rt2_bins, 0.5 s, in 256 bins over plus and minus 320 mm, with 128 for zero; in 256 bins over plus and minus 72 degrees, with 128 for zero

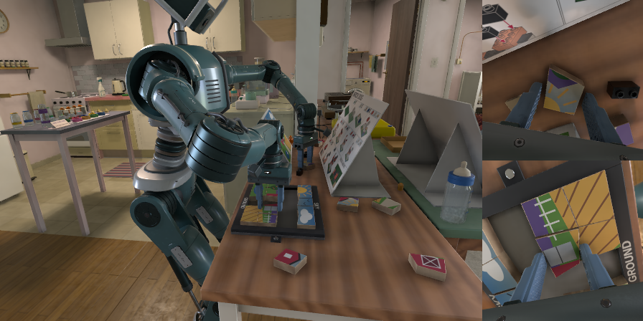R 293 -179 39, -1 0 -100, -98 18 1, 45. L 425 224 25, 0 0 -100, -61 -79 0, 54. Base. Camera 319 -878 405, -13 94 -32, 99 13 -5

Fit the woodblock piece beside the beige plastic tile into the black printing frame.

0 128 128 128 128 128 127 108 128 128 128 128 128 128 163 128 128 128
